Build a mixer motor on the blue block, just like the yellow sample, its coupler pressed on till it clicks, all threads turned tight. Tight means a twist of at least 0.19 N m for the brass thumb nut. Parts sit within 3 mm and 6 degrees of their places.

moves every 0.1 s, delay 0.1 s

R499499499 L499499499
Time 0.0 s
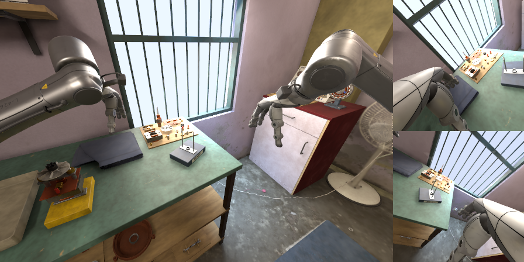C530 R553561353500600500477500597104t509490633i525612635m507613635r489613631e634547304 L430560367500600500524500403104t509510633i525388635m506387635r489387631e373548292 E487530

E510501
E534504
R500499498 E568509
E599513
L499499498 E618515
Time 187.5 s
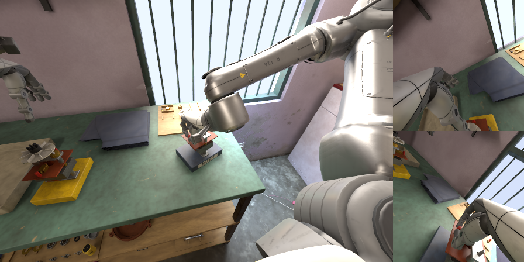C541 R493595350488598515441481579000t518543622i519563624m507548568r489547561e590510341 L388555342500600500546500411104t509510633i525388635m506387635r489387631e356545251 E473541

R501499501
R500499501
R498499501
R498500500
R499500498
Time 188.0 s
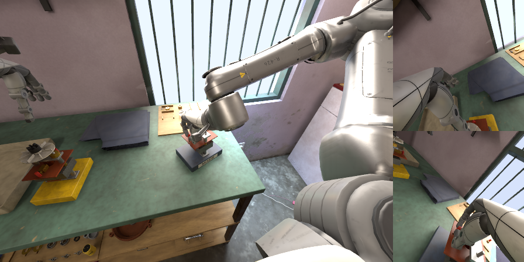C541 R493595351488598515441481579000t518543622i519563624m507548568r489547561e590510341 L388555342500600500546500411104t509510633i525388635m506387635r489387631e356545251 E473541

R500500497
R500501497
R500502498
hold
hold
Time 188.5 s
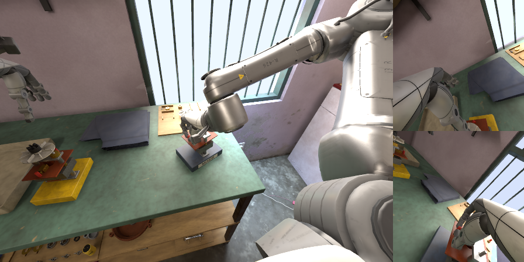C541 R493595351488598515441481579000t518543622i519563624m507548568r489547561e589510341 L388555342500600500546500411104t509510633i525388635m506387635r489387631e356545251 E473541

hold
R500497499
R500494499
R500491499
R500490499
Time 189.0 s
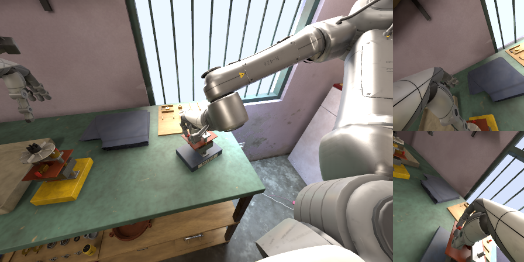C541 R493594350488598515441481579000t518543622i519563624m507548568r489547561e590509341 L388555342500600500546500411104t509510633i525388635m506387635r489387631e357545251 E473541

R500492499
R501494499
hold
R500498499
hold
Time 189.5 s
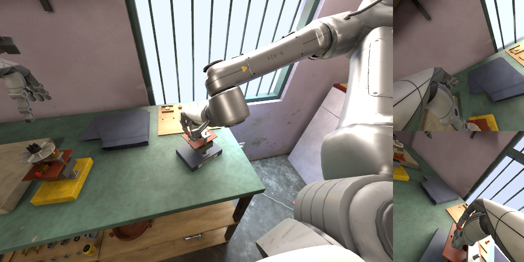C541 R493591350488598515441481579000t518543622i519563624m507548568r489547561e591508339 L388555342500600500546500411104t509510633i525388635m506387635r489387631e357545251 E473541

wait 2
R502501499494501498500
R502503500488501497500
R502505500491500498500
R501505499
R500504499499500500500
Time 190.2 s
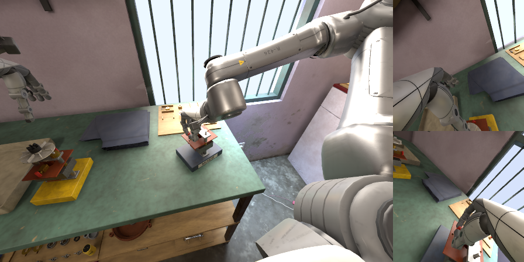C541 R493593350491599504441491581000t518543622i519563624m507548568r489547561e592509339 L388555342500600500546500411104t509510633i525388635m506387635r489387631e356545251 E473541

R500503499
hold
hold
hold
R500499498
R500500497e495497501
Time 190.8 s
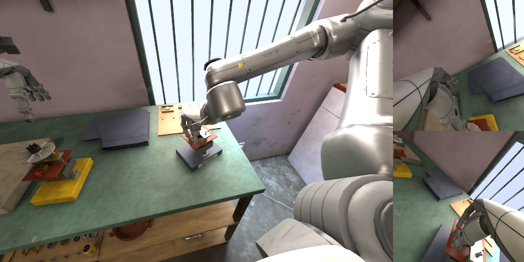C541 R493594350491600503441492581000t518543622i519563624m507548568r489547561e592509340 L388555342500600500546500411104t509510633i525388635m506387635r489387631e356545251 E473541

R500500497
R500500498
R500500499
Rt501508497i501493497
R500500499
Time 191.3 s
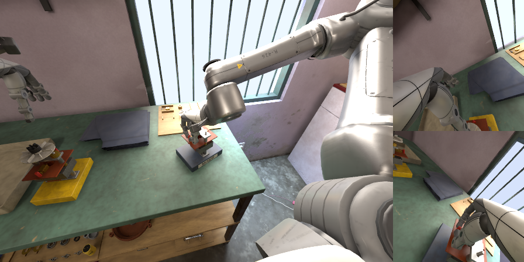C541 R493595350491600503442492581000t518543622i519563624m507548568r489547561e591509340 L388555342500600500546500411104t509510633i525388635m506387635r489387631e356545251 E473541

hold
R500500498
hold
hold
R501499499
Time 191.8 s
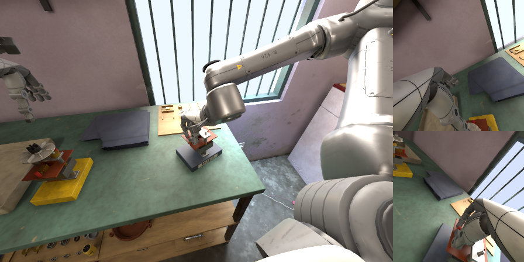C541 R493595350491600503441492581000t518543622i519563624m507548568r489547561e591509340 L388555342500600500546500411104t509510633i525388635m506387635r489387631e356545251 E473541

R501500499
R500501499
hold
R500501499
hold
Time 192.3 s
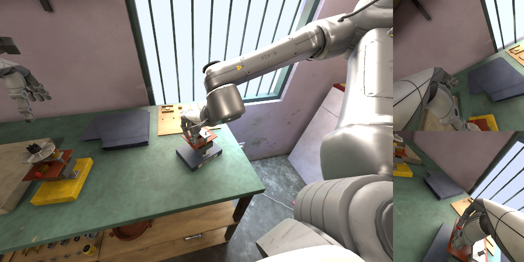C541 R493596350491600503441492581000t518543622i519563624m507548568r489547561e590509340 L388555342500600500546500411104t509510633i525388635m506387635r489387631e356545251 E473541

hold
hold
R500500499
R500501499
hold
R500500499
